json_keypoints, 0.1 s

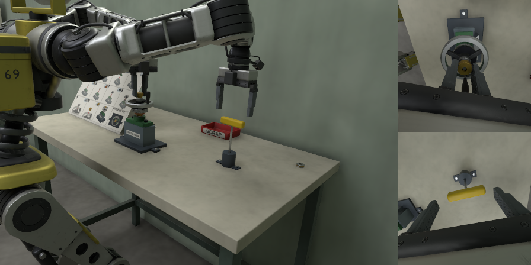R 465 -319 187, 0 0 -100, 0 -100 0, 104. L 361 10 191, 0 0 -100, 97 -25 0, 25. Base. Camera -297 -838 388, 72 62 -30, 66 -74 6
{"right": {"points": [464.6, -318.9, 307.3, 464.7, -256.7, 187.4, 464.6, -380.7, 187.2]}, "left": {"points": [360.8, 10.6, 311.0, 382.5, 4.8, 191.0, 339.2, 15.9, 191.0]}, "base": [0.0, 0.0, 0.000]}

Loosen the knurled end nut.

{"right": {"points": [464.7, -319.0, 307.3, 464.7, -256.8, 187.4, 464.6, -380.8, 187.1]}, "left": {"points": [360.8, 10.5, 309.8, 387.3, 3.3, 189.8, 334.4, 17.4, 189.8]}}
